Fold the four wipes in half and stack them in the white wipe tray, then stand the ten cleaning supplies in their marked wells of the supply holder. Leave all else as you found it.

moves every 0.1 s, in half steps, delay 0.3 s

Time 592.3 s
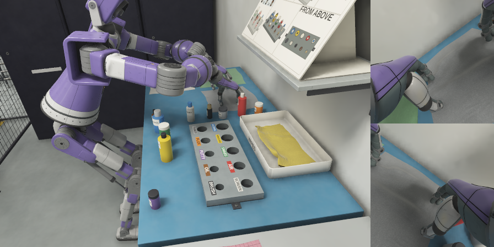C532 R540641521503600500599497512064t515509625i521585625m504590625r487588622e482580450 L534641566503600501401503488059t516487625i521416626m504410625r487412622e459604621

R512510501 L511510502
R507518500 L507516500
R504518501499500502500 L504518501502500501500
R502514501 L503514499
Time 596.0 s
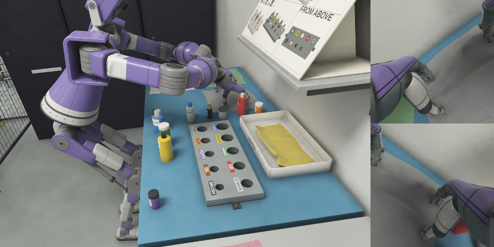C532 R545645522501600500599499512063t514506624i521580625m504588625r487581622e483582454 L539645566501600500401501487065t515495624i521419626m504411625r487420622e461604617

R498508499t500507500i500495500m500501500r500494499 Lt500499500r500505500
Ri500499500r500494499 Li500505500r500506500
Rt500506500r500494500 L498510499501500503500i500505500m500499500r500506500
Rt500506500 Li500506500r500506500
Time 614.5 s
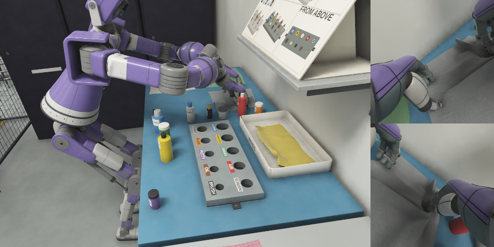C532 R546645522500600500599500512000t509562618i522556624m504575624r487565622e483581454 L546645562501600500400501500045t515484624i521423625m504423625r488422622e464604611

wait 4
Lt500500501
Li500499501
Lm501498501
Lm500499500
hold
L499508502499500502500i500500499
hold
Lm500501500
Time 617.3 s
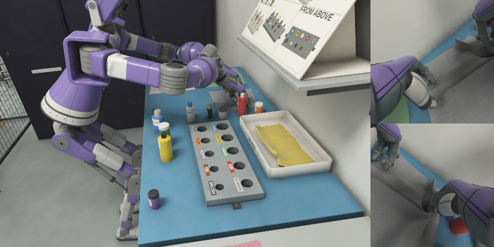C532 R546645522500600500599500512000t509562618i522555624m504575624r487565622e483581454 L546645562500600500400500500035t515477624i521431625m504423625r488434622e464604611

Lt500494500i500505500r500505500
Lt500493500i500506500r500505500
L500508500t500492499i500507500r500505500
L502506501t500497499i500506500r500505500
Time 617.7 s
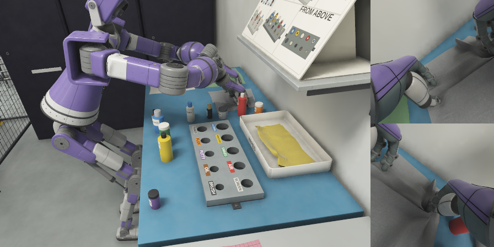C532 R546645522500600500599500512000t509562618i522555624m504575624r487565622e483581454 L546645562500600500400500500031t515476625i521436626m504423625r488440622e464604611

Li500507500r500505500
Li500507499r500505500
Li500508499r500505500
L497508501t501495499i500505498m500502500r500492500
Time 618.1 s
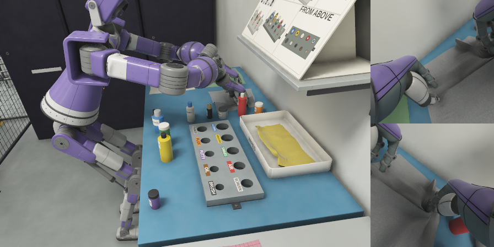C532 R546645522500600500599500512000t509562618i522555624m504575624r487565622e483581454 L546645561500600500400500500023t515471625i521443626m504424625r488447622e464604611

Lt501486497i499507497m500504499
Lt502478493i499511494m500507498r500492500
L499508502t502477492i499510495m500508498r500499500
Li499511495m500506499
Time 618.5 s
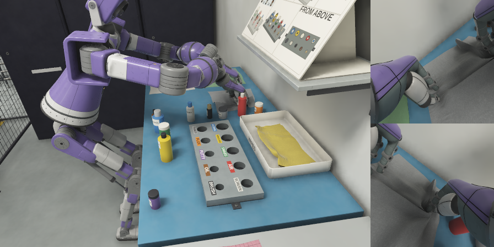C532 R546645522500600500599500512000t509562618i522555624m504575624r487565622e483581454 L546645561500600500400500500017t515470624i521451625m504425625r488448622e464604611

hold
Lr500501500
Lt502483494m500501500r500502500
Lt504483494i495513494m500502500r500503500
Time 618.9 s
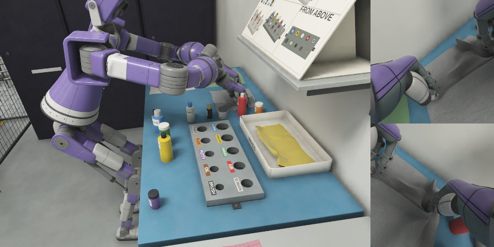C532 R546645522500600500599500512000t509562618i522555624m504575624r487565622e483581454 L546645562500600500400500500006t516463623i524451625m504433623r488444622e464604611

hold
Lt505486495m500503500r500502500
Li497514494r500502500
Lt507486495i498515493
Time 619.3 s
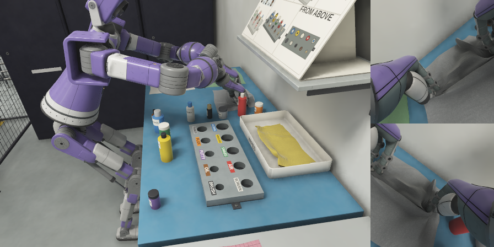C532 R546645522500600500599500512000t509562618i522555624m504575624r487565622e483581454 L546645561500600500400500500000t511456621i523452625m504435623r488446622e464604611

Lt507486495m500501500
Lt507485495m500501500r500501500
L499508504
hold
Lt509486494m500501500r500501500
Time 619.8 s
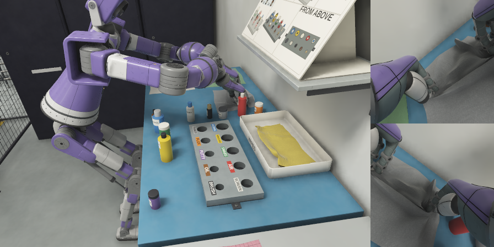C532 R546645522500600500599500512000t509562618i522555624m504575624r487565622e483581454 L546645561500600499400500500000t509455621i520452625m504438623r488448622e464604611

R500500500 L499506504
R502498501 L499504504
R502492501 L499498504
R502486501 L499492504
R500482500 L499484502
R500480500 L499478502
R501478498501500498500 L499478502501500498500
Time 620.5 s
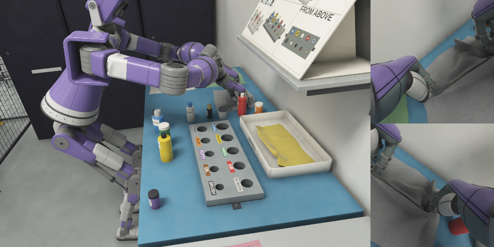C532 R546644522500600500599500512000t509562618i522555624m504575624r487565622e483581454 L546645561500600500400500500000t508454621i519452625m504439623r488449622e464604611

R502478501 L500478500
R502478501 L500478500
R502478501498498499500 L500478500
R501480498 L497480501
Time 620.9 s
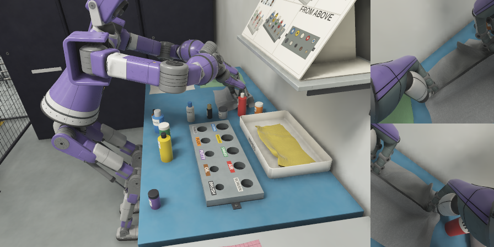C532 R546641522500600500599500512000t509562618i522555624m504575624r487565622e483579454 L546642562500600500400500500000t507454621i519452625m504439623r488449622e465603611

R501482498 L497480501
R501484498 L500484500
R502490501 L500490500501500498500
L500494500
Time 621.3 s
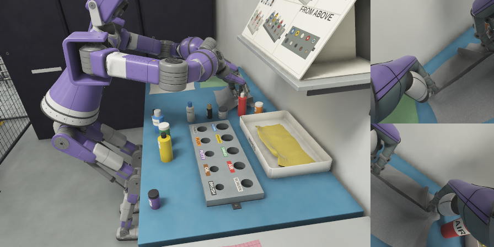C532 R546636522501600500599499513000t509562618i522555624m504575624r487565622e484577453 L546637562501600500400501500000t507454621i519452625m504439623r488449622e465601612

R500498500
hold
hold
hold
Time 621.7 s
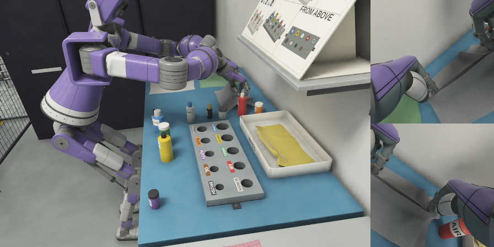C532 R546633522501600500599499513000t509562618i522555624m504575624r487565622e484576453 L546634562501600501400501500000t507454621i519452625m504439623r488449622e465600612

hold
R500498500501500498500 L500498500
R500496500 L500494500
R500492500 L501488498
R500486500 L500486500498500499500
R500480500 L500480500
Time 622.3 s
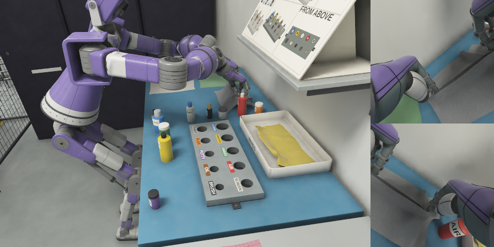C532 R546633522502600500599498513000t509562618i522555624m504575624r487565622e484576453 L546634562501600501400501500000t507454621i519452625m504439623r488449622e466600612

R497474501501500498500 L498474499
R497468501 L498466499499500497500
R498466499499500497500 L498462499
R497462501501500496500 L497460501501500496500
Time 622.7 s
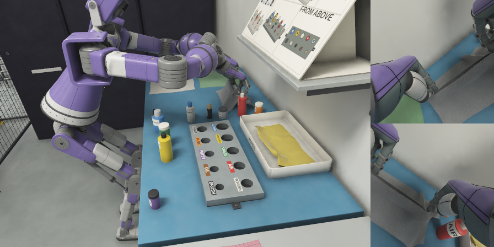C532 R546630522502600500599498513000t509562618i522555624m504575624r487565622e484575453 L546630562502600500400502500000t507454621i519452625m504439623r488449622e466599612

R497460501501500496500 L497458498501500496500e504478508
R496458499501500496500 L496456499501498496500
R496456499501500496500 L496454499499500494500
R493458500502500494500 L493456500499500494500
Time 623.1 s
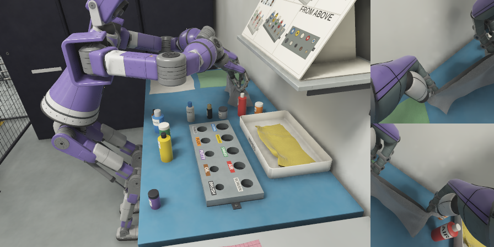C532 R546622522505600501599495513000t509562618i522555624m504575624r487565622e483572451 L545622562505600500400505500000t507454621i519453625m504439623r488449622e467597613

R490458501502500494500 L489456502499500494500
R484458499500500493500 L486456500500500493500
R479458498500500493500 L481456500500500493500
R479458498501500491500 L477458499500500493500
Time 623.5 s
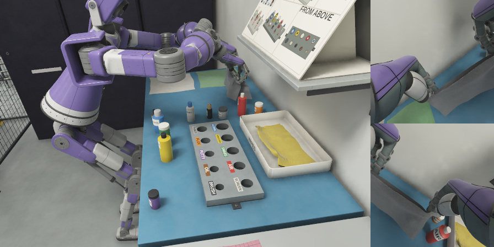C532 R545613522509600502599491513000t509562618i522555624m504575624r487565622e482568450 L544612561509600499400509500000t507454621i519453625m504439623r488449622e468593614

R477460499501500491500 L474458500501500491500
R474462500501500491500 L474460500501500491500
R472462498501500491500 L472460498501500491500
R471464500501500491500 L472464498500500493500
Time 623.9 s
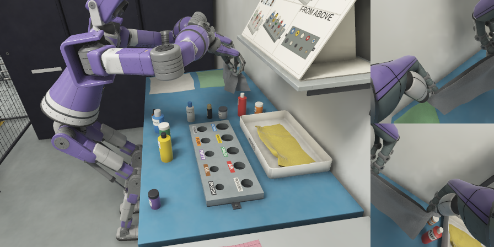C532 R541604522515599502598485513000t509562618i522555624m504575624r487565622e481564447 L540603561514599499401514500000t507454621i519453625m504439624r488449622e467590617

R471466500500500493500 L471468500498500492500e494488516
R469470499500500493500 L468470501498500492500
R468472498502500494500 L468470498500500493500
R465472498503500492500 L465470498500500493500
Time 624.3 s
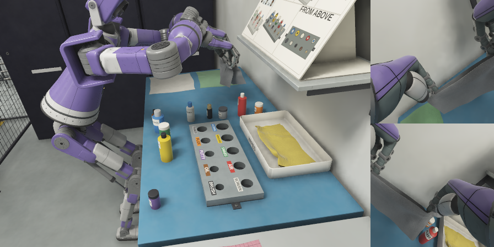C532 R536597522521598503597479513000t509562618i522555624m504575624r487565622e479561444 L535596561520598500402520500000t507454621i519453625m504439624r488449622e466588619

R462474499501500491500e491484489 L465472498501500491500
R462476499500500493500e491482492 L464476500500500493500
R467480500500500493500e492486490 L465480498500500493500
R469484499 L469484499
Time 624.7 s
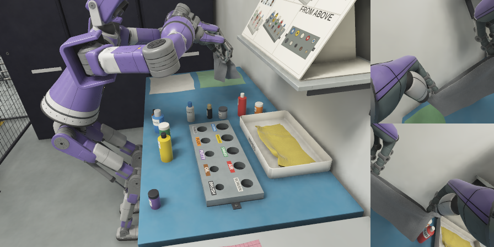C532 R528590521527596504595472513000t509562618i522555624m504575624r487565622e477559442 L527588561527596499404527500000t507454621i519453625m504439624r488449622e465586622

R474486500501500496500 L474484500501500496500
R478490500501500496500 L477490499501500496500
R484494499 L481492500
R489496498 L488494499
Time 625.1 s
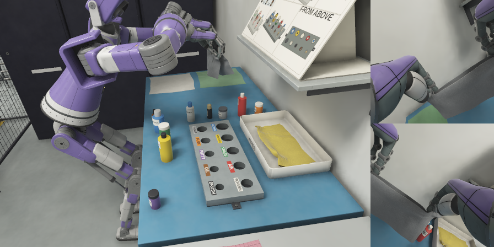C532 R521585521532595505594468513000t509563618i522555624m504575624r487565622e476556440 L521584561532595499405532500000t507454621i519453625m504439624r488449622e464585624

R493498500500500500500 L494496498500500500500
hold
hold
hold
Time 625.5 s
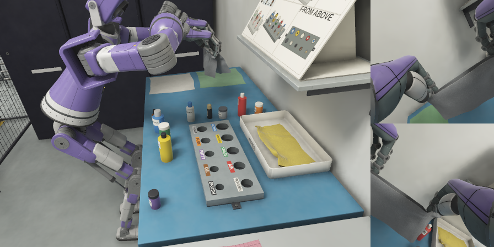C532 R518584521534594505593466512000t509563618i522555624m504575624r487565622e475555440 L517583561534594500406534500000t507454621i519453625m504439624r488449622e464585624

hold
hold
hold
hold
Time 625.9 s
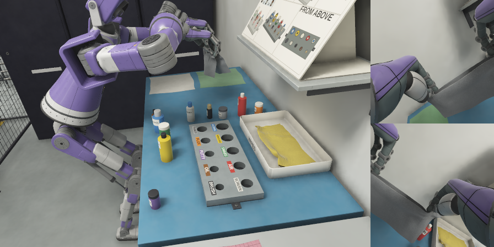C532 R518584521534594505593466512000t509563618i522555624m504575624r487565622e475555440 L517583561534594500406534500000t507454621i519453625m504439624r488449622e464585624

hold
hold
hold
hold
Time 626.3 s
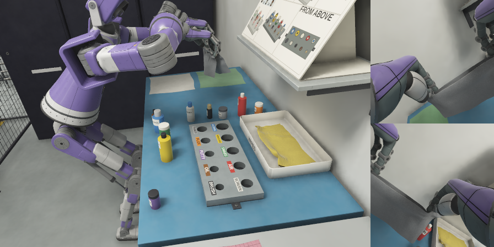C532 R518584521534594505593466512000t509563618i522555624m504575624r487565622e475555440 L517583561534594500406534500000t507454621i519453625m504439624r488449622e464585624

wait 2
B500499500
B500496500
B500492500
B500489500
B499485500
B499482500
B499480500
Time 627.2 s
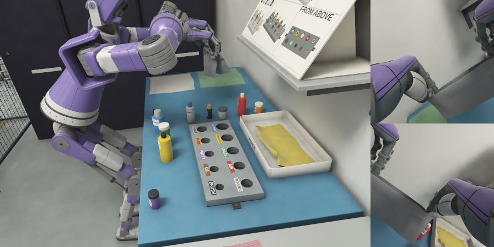C532 R518584519534594505593466512000t509563618i522555624m504575624r487565622e475555438 L517583559534594500406534500000t507454621i519453625m504439624r488449622e464585623

B500477500
B500474500
B499472500
B499470500
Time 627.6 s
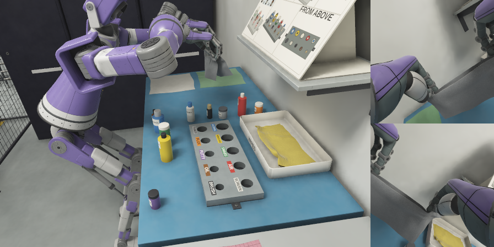C532 R518584511534594505593466512000t509563618i522555624m504575624r487565622e476555431 L518583551534594500406534500000t507454621i519453625m504439624r488449622e465585615

R498498499 B499467500
L500500500 B499465500
B499464500
B499463500
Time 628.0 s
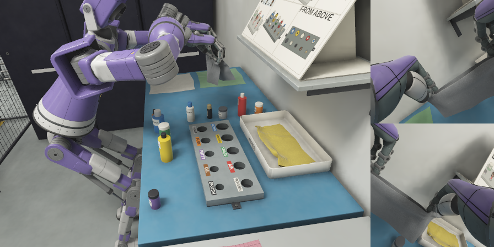C532 R520584499534594505593466512000t509563618i522555624m504575624r487565622e477555419 L519583538534594500406534500000t507454621i519453625m504439624r488449622e466585604

B499461500
B499461500
B499460500
B499460500
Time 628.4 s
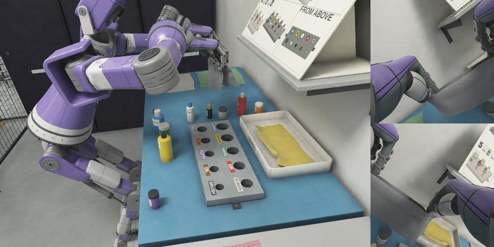C532 R521584483534594505593466512000t509563618i522555624m504575624r487565622e478555404 L520583523534594500406534500000t507454621i519453625m504439624r488449622e467585588

B498460500
B498461500
B499461500
B499462500
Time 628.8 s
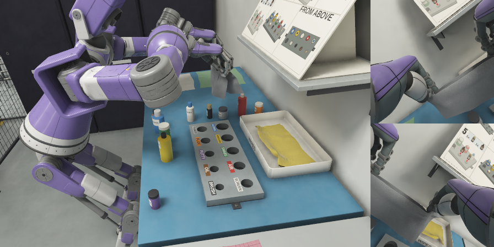C532 R522584468534594505593466512000t509563618i522555624m504575624r487565622e479555387 L521583508534594500406534500000t507454621i519453625m504439624r488449622e469585571

B499463500
B499464500
B499467500
B499468500
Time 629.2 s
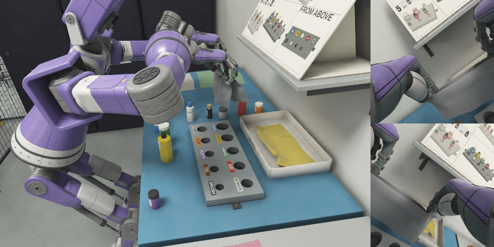C532 R523584451534594505593466512000t509563618i522555624m504575624r487565622e481555370 L523583491534594500406534500000t507454621i519453625m504439624r488449622e470585555

B499470500
B499473500
B500475500
B500478500
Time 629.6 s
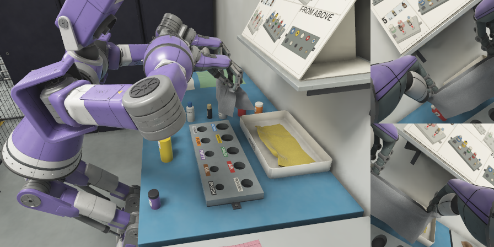C532 R525584435534594505593466512000t509563618i522555624m504575624r487565622e482555356 L524583475534594500406534500000t507454621i519453625m504439624r488449622e471585540

B499481500
B499484500
B500487500
B500490500
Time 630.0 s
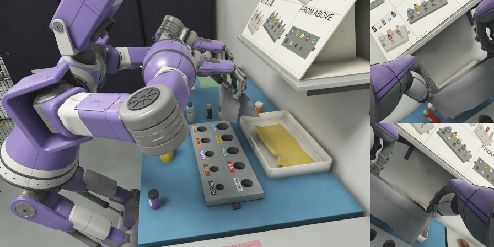C532 R526584425534594505593466512000t509563618i522555624m504575624r487565622e483555345 L525583465534594500406534500000t507454621i519453625m504439624r488449622e472585529

B500493500
hold
hold
hold
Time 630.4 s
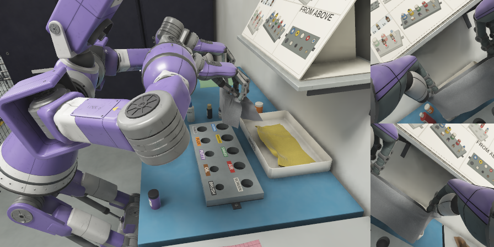C532 R526584420534594505593466512000t509563618i522555624m504575624r487565622e483555339 L525583460534594500406534500000t507454621i519453625m504439624r488449622e472585524

hold
hold
hold
hold
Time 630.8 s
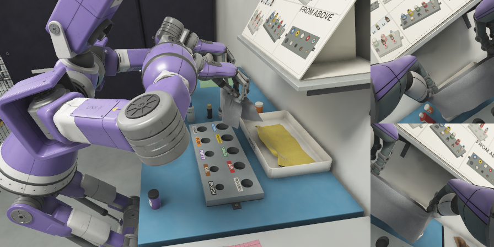C532 R526584420534594505593466512000t509563618i522555624m504575624r487565622e483555338 L525583459534594500406534500000t507454621i519453625m504439624r488449622e472585523

hold
hold
hold
hold
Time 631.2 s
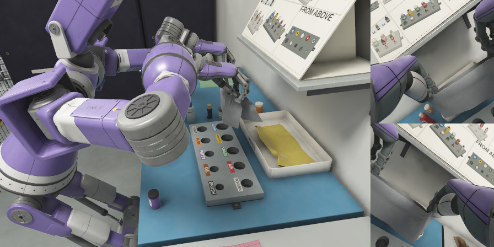C532 R526584419534594505593466512000t509563618i522555624m504575624r487565622e483555338 L525583459534594500406534500000t507454621i519453625m504439624r488449622e472585523

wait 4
R500502500 L500502500
R502506501 L502506501
R502512501 L502512501
R503518502501500498500 L502518504501500498500
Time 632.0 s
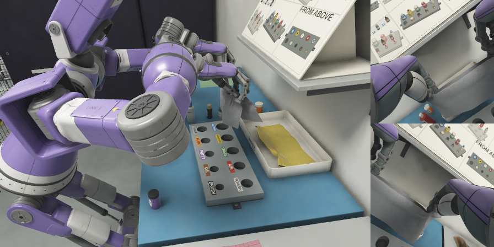C532 R526584419534594505593466512000t509563618i522555624m504575624r487565622e483555338 L525583459534594500406534500000t507454621i519453625m504439624r488449622e472585523

R505524503 L504522505499500497500
R507528504499500497500 L507528504499500497500
R508532506499500497500 L508532506499500497500
R510538507499500497500 L510538507501500496500
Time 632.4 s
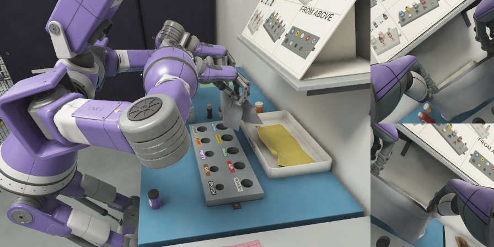C532 R527587420535594505593465512000t509563618i522555624m504575624r487565622e484556338 L526586460534594500406534500000t507454621i519453625m504439624r488449622e472586523

R514540507501500496500 L514540507
R519542508 L519542508501500496500
R523538505499500497500 L522538507
R526534505499500497500 L524534507499500497500
